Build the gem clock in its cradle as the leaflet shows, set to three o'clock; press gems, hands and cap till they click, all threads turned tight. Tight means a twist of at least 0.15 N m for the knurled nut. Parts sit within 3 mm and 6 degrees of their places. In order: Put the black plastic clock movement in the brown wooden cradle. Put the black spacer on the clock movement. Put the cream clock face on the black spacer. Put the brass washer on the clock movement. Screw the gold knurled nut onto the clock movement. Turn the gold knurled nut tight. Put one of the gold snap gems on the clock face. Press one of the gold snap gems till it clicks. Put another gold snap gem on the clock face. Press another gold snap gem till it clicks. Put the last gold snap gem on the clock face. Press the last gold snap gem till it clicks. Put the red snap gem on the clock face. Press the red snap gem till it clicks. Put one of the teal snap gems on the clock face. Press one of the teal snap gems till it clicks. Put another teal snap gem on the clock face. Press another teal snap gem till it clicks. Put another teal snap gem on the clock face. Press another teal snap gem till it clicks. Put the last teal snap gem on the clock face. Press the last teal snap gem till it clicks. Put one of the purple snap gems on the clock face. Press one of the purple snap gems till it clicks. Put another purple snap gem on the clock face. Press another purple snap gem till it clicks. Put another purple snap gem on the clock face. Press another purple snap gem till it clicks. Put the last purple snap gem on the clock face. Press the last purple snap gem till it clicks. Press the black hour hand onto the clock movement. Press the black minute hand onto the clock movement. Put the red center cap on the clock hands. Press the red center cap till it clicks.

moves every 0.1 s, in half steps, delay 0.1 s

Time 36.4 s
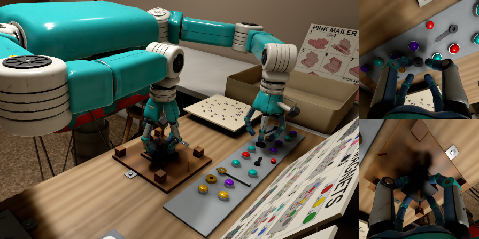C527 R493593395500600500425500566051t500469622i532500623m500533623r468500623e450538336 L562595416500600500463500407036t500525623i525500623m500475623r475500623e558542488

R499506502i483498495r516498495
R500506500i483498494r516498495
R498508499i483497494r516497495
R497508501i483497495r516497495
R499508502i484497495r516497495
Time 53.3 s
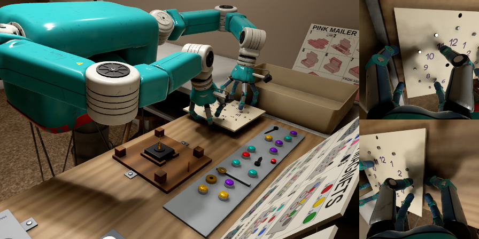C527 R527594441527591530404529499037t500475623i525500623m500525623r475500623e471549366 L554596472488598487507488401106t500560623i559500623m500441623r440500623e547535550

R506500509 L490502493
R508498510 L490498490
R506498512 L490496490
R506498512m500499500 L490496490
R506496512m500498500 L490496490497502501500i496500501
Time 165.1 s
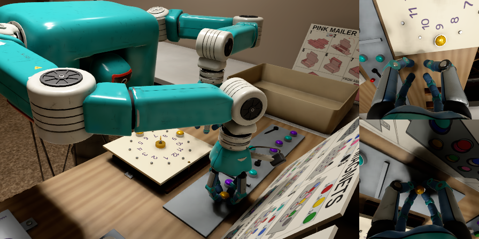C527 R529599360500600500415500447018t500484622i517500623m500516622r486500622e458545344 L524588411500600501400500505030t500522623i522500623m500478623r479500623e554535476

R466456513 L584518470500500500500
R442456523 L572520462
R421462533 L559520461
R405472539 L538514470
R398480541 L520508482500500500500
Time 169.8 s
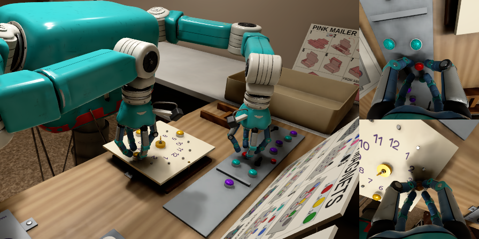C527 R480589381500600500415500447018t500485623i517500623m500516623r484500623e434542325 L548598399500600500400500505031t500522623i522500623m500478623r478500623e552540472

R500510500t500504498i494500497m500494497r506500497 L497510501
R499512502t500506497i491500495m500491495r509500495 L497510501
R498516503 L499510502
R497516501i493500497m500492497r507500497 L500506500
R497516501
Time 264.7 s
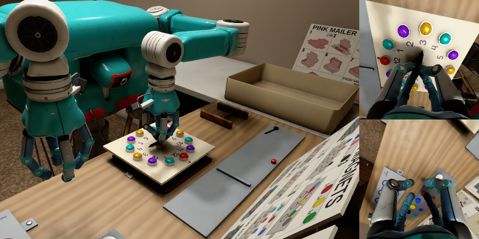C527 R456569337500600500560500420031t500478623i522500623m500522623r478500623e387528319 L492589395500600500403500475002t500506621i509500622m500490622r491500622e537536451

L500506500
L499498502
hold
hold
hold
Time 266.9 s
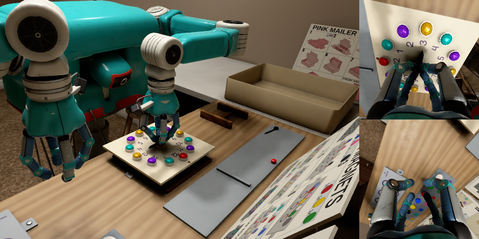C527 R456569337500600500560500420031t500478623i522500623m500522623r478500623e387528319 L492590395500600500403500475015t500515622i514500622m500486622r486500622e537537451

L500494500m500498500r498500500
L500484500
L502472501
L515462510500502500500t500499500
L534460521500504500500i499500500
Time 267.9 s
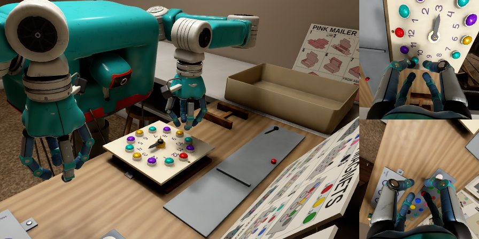C527 R456569337500600500560500420031t500478623i522500623m500522623r478500623e387528319 L510582404500600499402500482025t500519623i519500623m500481623r481500623e548533466

L594514550503512499500
L596514552502510501500
L596514552500510500500
L596514552500512500500
L594512550500512500500
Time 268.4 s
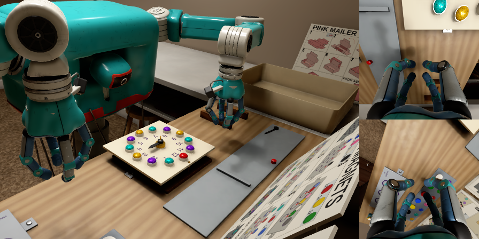C527 R456569337500600500560500420031t500478623i522500623m500522623r478500623e387528319 L536587418500600500400500493025t500519623i519500623m500481623r481500623e557536487

L594512550500512500500
L594514550501512498500
L596514552501512498500
L594514550500510500500
L589514547500510500500
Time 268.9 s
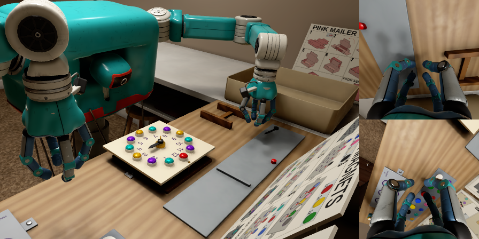C527 R456569337500600500560500420031t500478623i522500623m500522623r478500623e387528319 L563592432500600500400500504025t500519623i519500623m500481623r481500623e560538504

L579514540500510500500
L556512529500508500500
L531510519500506500500
L513506509
L503502502
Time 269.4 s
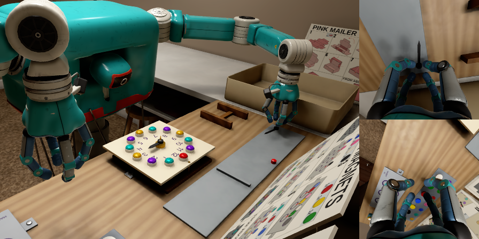C527 R456569337500600500560500420031t500478623i522500623m500522623r478500623e387528319 L581596441499600500401499512025t500519623i519500623m500481623r481500623e560540510

hold
hold
hold
L499500502
L499504502499500497500
L499506502
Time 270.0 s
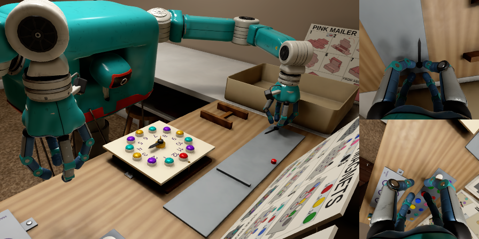C527 R456569337500600500560500420031t500478623i522500623m500522623r478500623e387528319 L582597441500600500401500513025t500519623i519500623m500481623r481500623e560540510

L499508502
L499508502
L499508502
L500508500
L500508500
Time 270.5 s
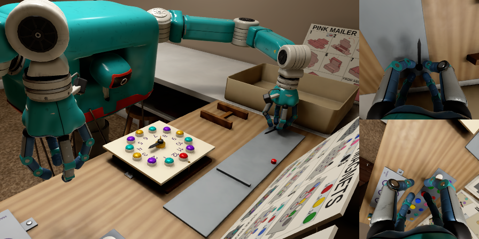C527 R456569337500600500560500420031t500478623i522500623m500522623r478500623e387528319 L582600442500600500401500513025t500519623i519500623m500481623r481500623e560541510

L499506502
L499506502
L499496502
Lt500501500
hold
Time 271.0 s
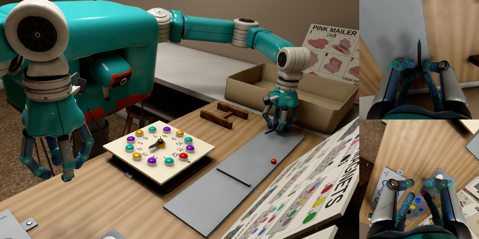C527 R456569337500600500560500420031t500478623i522500623m500522623r478500623e387528319 L582601442500600500401500513025t500519623i519500623m500481623r481500623e560542510

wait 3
L497498501t500498500i498500500m500502500r502500500
L497500501t500495500i496500500m500504500r505500500
Li495500500m500504500
Lt500495500i495500500m500505500r505500500
Lt500495500i495500500m500505500r505500500
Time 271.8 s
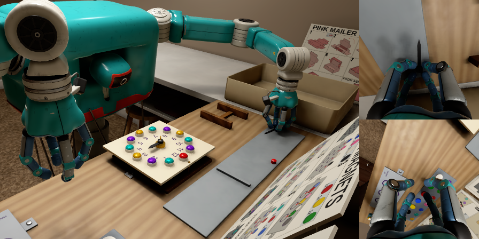C527 R456569337500600500560500420031t500478623i522500623m500522623r478500623e387528319 L582601441500600500401500513019t500516623i515500623m500484623r485500623e560542510

Lt500494500i495500500m500505500r505500500
Lt500494499i495500500m500505500r505500500
Lt500494500i500500499m500501500r500500499
Lt500495497i493500496m500507496r508500496
Lt500488493i482500489m500518489r519500489
L502502501t500485490i478500486m500523485r523500486
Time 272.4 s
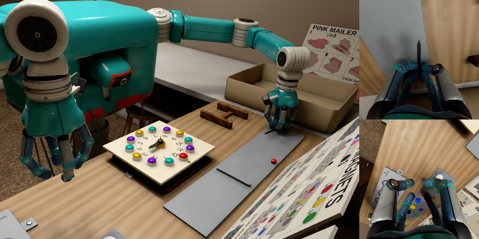C527 R456569337500600500560500420031t500478623i522500623m500522623r478500623e387528319 L582601441500600500401500513010t500511624i511500623m500488623r488500623e560542510

Lt500490494i486500493m500515492r515500492
Lt500495497i488500494m500512494r512500493
Lt500494496i487500493m500513493r514500492
Lt500493496i486500492m500514492
Lt500492495i485500491m500515491r516500490
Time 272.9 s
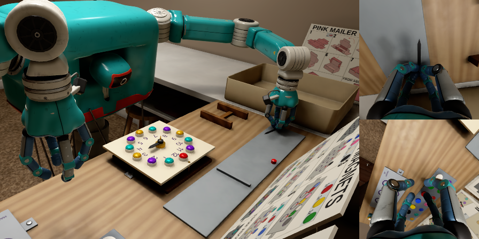C527 R456569337500600500560500420031t500478623i522500623m500522623r478500623e387528319 L582601441501600500401501513003t500507621i509500622m500491622r491500622e560542510

Lt500491495i483500490m500517490r517500490
L499496502t500490494i482500489m500518489r518500488
L497486501500498500500t500490493i481500488m500519488r519500487
L491472496500494500500t500489492i480500486m500520486r521500486
L476460488500486500500t500488492i479500485m500521485r522500485
L453462477500474500500t500487491i478500484m500522484r523500484
L433468466500464500500i477500483m500523483r524500483
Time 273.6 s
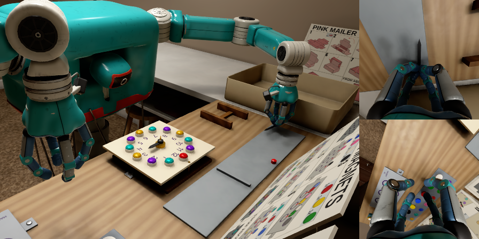C527 R456569337500600500560500420031t500478623i522500623m500522623r478500623e387528319 L579596440500600500400500507003t500507621i509500622m500491622r491500622e560540510

L418474457500456500500t500486490i476500482m500524482r525500482
L410478455500450500500t500485489i475500481m500525481r526500481
L408480453500448500500
L408480453500448500500
L408480453499450502500
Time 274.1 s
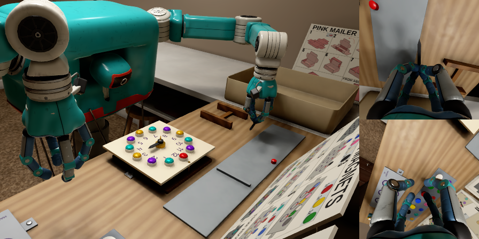C527 R456569337500600500560500420031t500478623i522500623m500522623r478500623e387528319 L558589429501600500406501467002t500506621i509500622m500491622r491500622e560538501

L408482453499448502500
L410482455500448500500
L408480453500450500500
L408480453500450500500
L410480455498448499500
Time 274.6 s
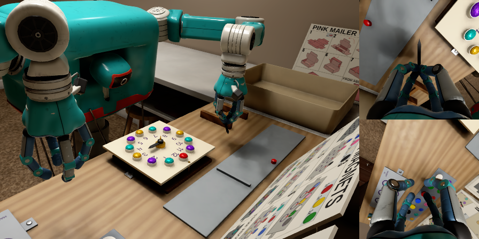C527 R456569337500600500560500420031t500478623i522500623m500522623r478500623e387528319 L533585416500600501432500427002t500506621i509500622m500491622r491500622e556536484

L408480453498448499500
L408482453499448502500
L409486452499448502500
L411490453500450500500
L419498459500452500500
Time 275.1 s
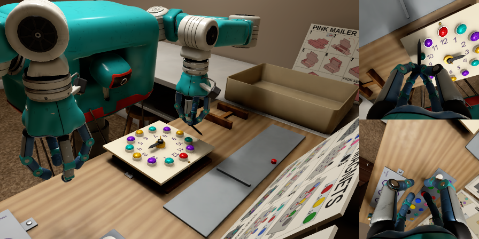C527 R456569337500600500560500420031t500478623i522500623m500522623r478500623e387528319 L506580401500600500478500402002t500506621i509500622m500491622r491500622e544532459

L432506468497456501500
L456510479497466501500
L478510490500480500500
L491506496500490500500
hold
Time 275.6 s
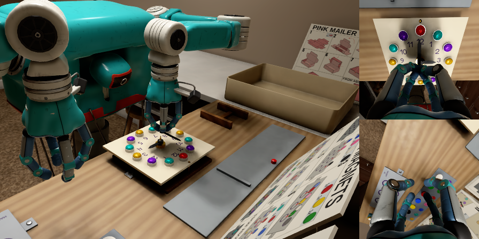C527 R456569337500600500560500420031t500478623i522500623m500522623r478500623e387528319 L493582395500600500508500400002t500506621i509500622m500491622r491500622e537533452

hold
hold
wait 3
L499498502
L496502502
L496506502
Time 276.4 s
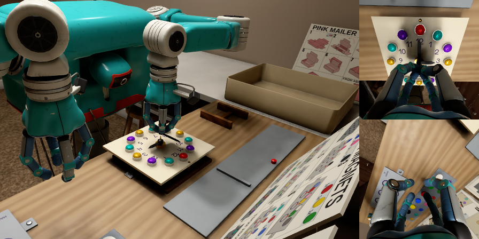C527 R456569337500600500560500420031t500478623i522500623m500522623r478500623e387528319 L493583395500600500509500400002t500506621i509500622m500491622r491500622e537533452

L496508502
L499510502
L499510502
L499508502
L497508501
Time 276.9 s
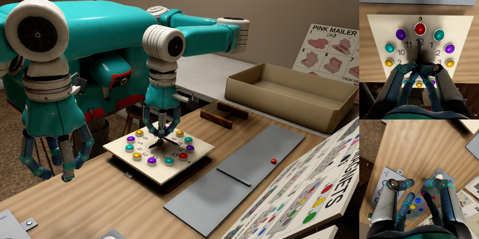C527 R456569337500600500560500420031t500478623i522500623m500522623r478500623e387528319 L492586395500600500509500400002t500506621i509500622m500491622r491500622e537534452

L497508501
L499508502
L499506502
L499498502
hold
hold
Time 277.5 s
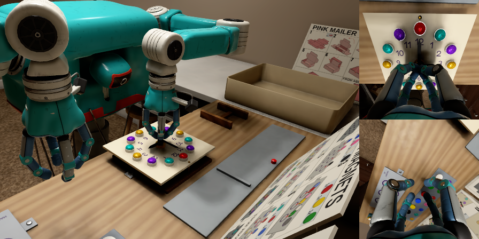C527 R456570337500600500560500420031t500478623i522500623m500522623r478500623e387528319 L492587395500600500509500400002t500506621i509500622m500491622r491500622e537535451

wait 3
L500500500
L500504500
L499508502
L499512502
L499514502
L500516500
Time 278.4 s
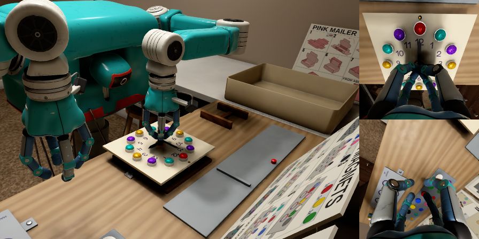C527 R456569337500600500560500420031t500478623i522500623m500522623r478500623e387528319 L492588395500600500509500400002t500506621i509500622m500491622r491500622e537536452

L500518500
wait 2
L500506500t500488492i478500484m500522484r523500484
L499498502t500497497i490500493m500511493r511500493
L499496502t500508501i505500499m500496499r496500499
Lt500513502i510500501m500490501r490500501
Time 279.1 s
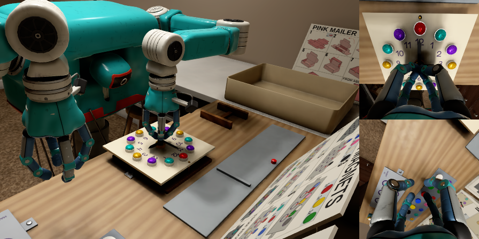C527 R456570337500600500560500420031t500478623i522500623m500522623r478500623e387528319 L492588395500600500509500400003t500507621i509500622m500491622r491500622e537536451

Li512500502m500488502r488500502
Li509500502m500491502r491500502
Li504500501m500496501r496500501
L500496500
L500486500
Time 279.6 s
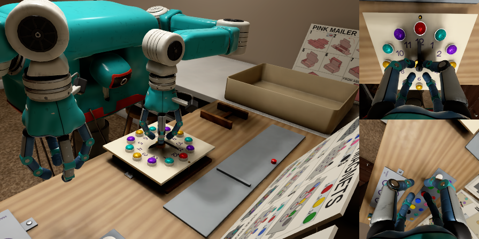C527 R456569337500600500560500420031t500478623i522500623m500522623r478500623e387528319 L492588395500600500509500400026t500519623i520500623m500480623r480500623e537535452

L504476501501504498500
L520468502501514498500
L540468501500526500500
L568482501500540500500m500501500
L589498501500554500500
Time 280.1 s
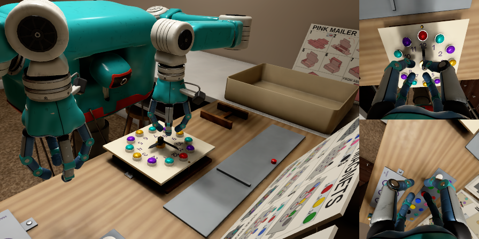C527 R456569337500600500560500420031t500478623i522500623m500522623r478500623e387528319 L499581395500600500495500400026t500520623i520500623m500480623r480500623e539532453

L599510501500560500500
L601518502502562501500
L601520502500562500500
L601520502500564500500
L601518502500564500500
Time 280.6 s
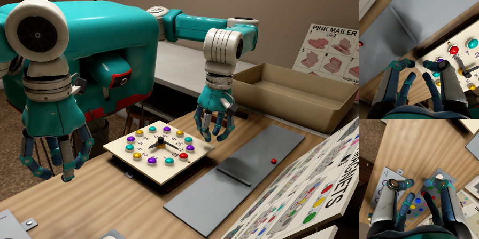C527 R456569337500600500560500420031t500478623i522500623m500522623r478500623e387528319 L526586395500600500443500418025t500520623i520500623m500481623r480500623e547535463

L601518502501564498500
L599518501501562498500
L599520501500562500500
L592520501500560500500
L581518503500556500500
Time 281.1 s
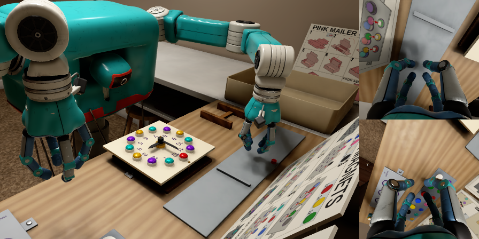C527 R456569337500600500560500420031t500478623i522500623m500522623r478500623e387528319 L554592395500600501407500464025t500520623i520500623m500481623r480500623e549538467

L555514502500542500500
L532510500498526499500
L513506499498514499500
hold
L499500502
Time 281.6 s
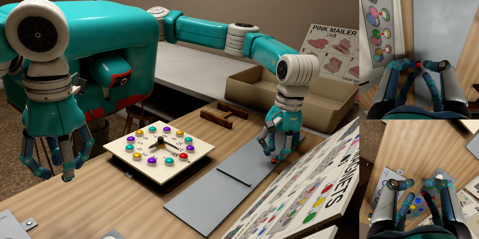C527 R456569337500600500560500420031t500478623i522500623m500522623r478500623e387528319 L565596395500600501400500491025t500520623i520500623m500481623r480500623e548540465

L499498502
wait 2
L497498501t500498500i497500499m500503499r504500499
L498504503t500495498i492500497m500508497r509500497
L498508503t500499499i498500499m500503499r503500499
L499508502t500496499i494500498m500506498r506500498
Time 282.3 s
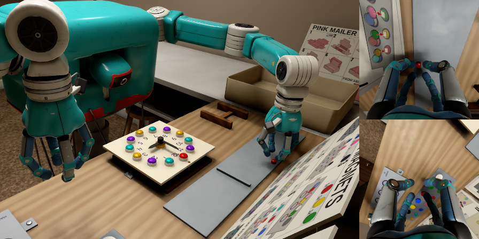C527 R456569337500600500560500420031t500478623i522500623m500522623r478500623e387528319 L565597395500600501400500491021t500518623i517500622m500484622r483500623e548541465

L499508502t500501502i503500502m500496502r496500502
L499508502
L500508500t500502501
L498508499
L497508501r499500500
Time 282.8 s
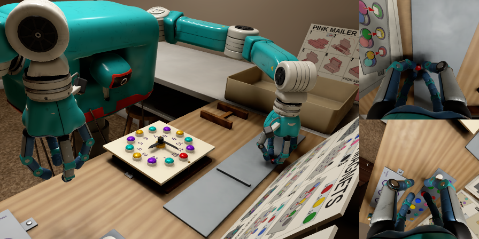C527 R456569337500600500560500420031t500478623i522500623m500522623r478500623e387528319 L565600395500600501400500491021t500517623i517500623m500483623r483500623e548542465

L499508502
L499506502
L499496502
hold
hold
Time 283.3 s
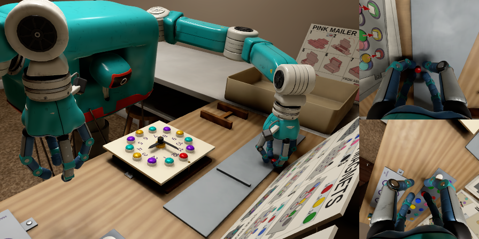C527 R456569337500600500560500420031t500478623i522500623m500522623r478500623e387528319 L565601395500600501400500491022t500517623i518500623m500482623r482500623e548543465

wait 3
L500500500t500495500i495500500m500506500r505500500
hold
L497500501t500495500i495500500r506500500
Lt500499499i498500499m500503498r502500499
Lt500496498i493500497m500509496r507500497
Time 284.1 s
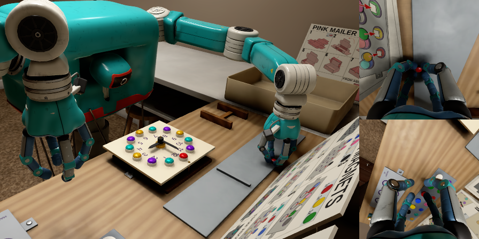C527 R456569337500600500560500420031t500478623i522500623m500522623r478500623e387528319 L566601395501600500400501491015t500513623i514500623m500484624r486500623e548543465

Lt500495498i493500497m500510496r507500497
Lm500508497
hold
hold
L499498502i494500497
L499492502
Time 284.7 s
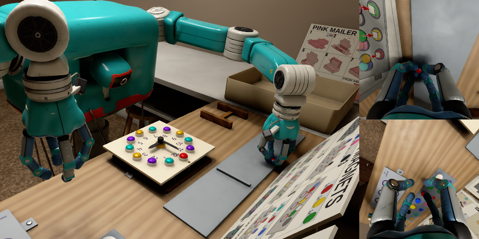C527 R456569337500600500560500420031t500478623i522500623m500522623r478500623e387528319 L565601395500600501400500491009t500511623i511500623m500488623r489500623e548543465

L496482502
L484466501
L466458501
L437458500
L412464500500498500500
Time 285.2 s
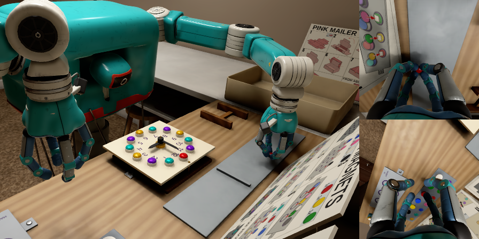C527 R456569337500600500560500420031t500478623i522500623m500522623r478500623e387528319 L562596395500600500400500491009t500511623i511500622m500488623r489500623e549540467

L400470501
L393472499
L391474500
L391474500500498500500
L392474501
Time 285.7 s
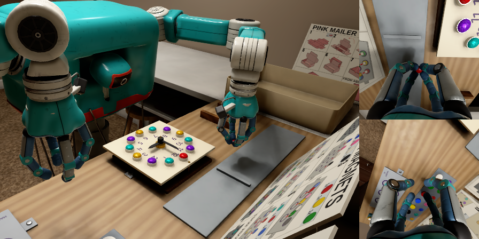C527 R456569337500600500560500420031t500478623i522500623m500522623r478500623e387528319 L535588395500600500401500490009t500511623i511500622m500488623r489500623e549536466

L392474501
L391476500
L392478501499498502500
L402488501
L417498501
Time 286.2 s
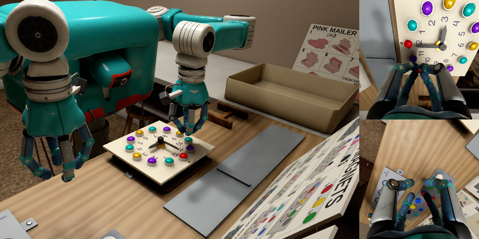C527 R456570337500600500560500420031t500478623i522500623m500522623r478500623e387528319 L505582395500600500401500488009t500511623i511500622m500488623r489500623e542533457

L444506500
L470510498
L487506501
hold
hold
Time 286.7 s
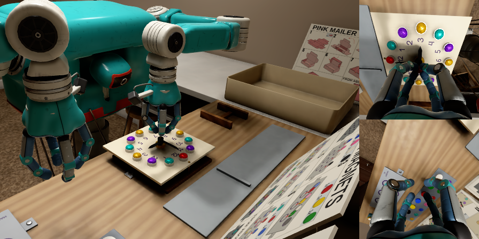C527 R456570337500600500560500420031t500478623i522500623m500522623r478500623e387528319 L492584395500600500401500488009t500511623i511500622m500488623r489500623e537533451

hold
L500498500t500496498i495500498r506500497
hold
hold
hold
L499500502
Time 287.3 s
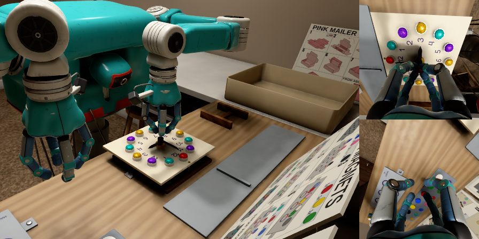C527 R456569337500600500560500420031t500478623i522500623m500522623r478500623e387528319 L492584395500600500401500488009t500511623i512500623m500488623r489500623e537533452

L497504501
L497506501
L499506502
L499508502
L499508502
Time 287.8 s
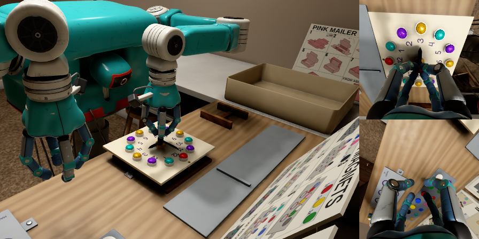C527 R456569337500600500560500420031t500478623i522500623m500522623r478500623e387528319 L492585395500600500401500488009t500511623i512500623m500488623r489500623e537534452

L499498502
L499496502
hold
hold
hold
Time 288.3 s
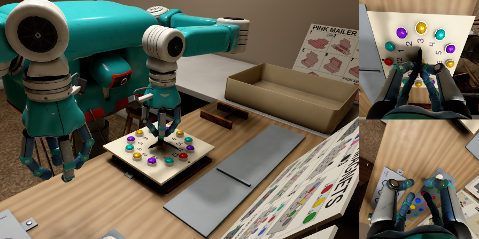C527 R456570337500600500560500420031t500478623i522500623m500522623r478500623e387528319 L492586395500600500401500488009t500511622i512500623m500488623r489500622e537534452

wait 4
L499500502
hold
L499500504
L498498503
L498498503501500498500
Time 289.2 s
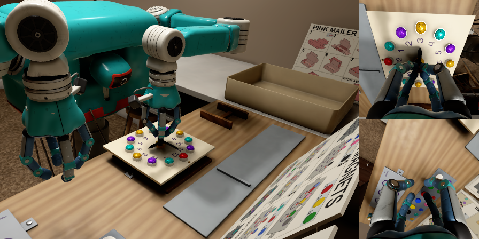C527 R456569337500600500560500420031t500478623i522500623m500522623r478500623e387528319 L492586395500600500401500488009t500511622i512500623m500488623r489500622e538534452

L497500501
hold
L497498501
L497496498
Li494500497r504500498
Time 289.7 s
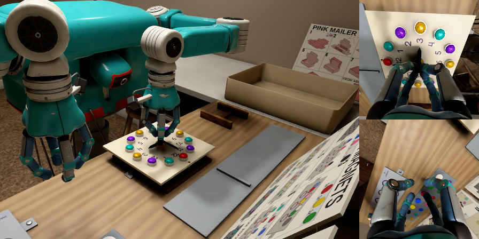C527 R456569337500600500560500420031t500478623i522500623m500522623r478500623e387528319 L492586395500600500401500488009t500511622i512500623m500488623r489500622e537534451

L500496500
hold
L502498501
L502498501
hold
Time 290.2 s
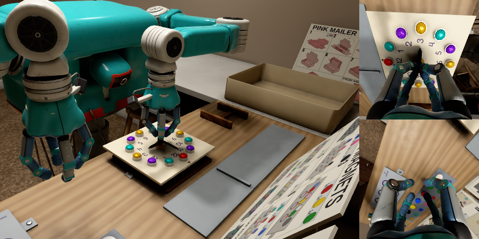C527 R456569337500600500560500420031t500478623i522500623m500522623r478500623e387528319 L492586395500600500401500488009t500511622i511500623m500488623r489500623e537534451

hold
hold
L499502502
L499506502
L499508502499500502500
L499508502
